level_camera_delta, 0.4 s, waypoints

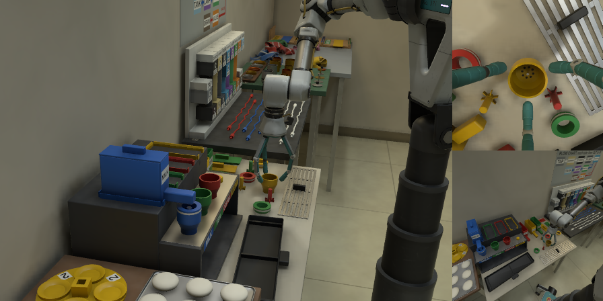R 162 687 1495, 0 100 0, 24 0 -97, 64, tips 0 -38 200, 33 20 199, -33 19 199. Base. Camera 742, 1 37 93, 100 -3 0

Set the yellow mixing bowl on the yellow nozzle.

R500509500500500500499i500500500m500500500 B500500500
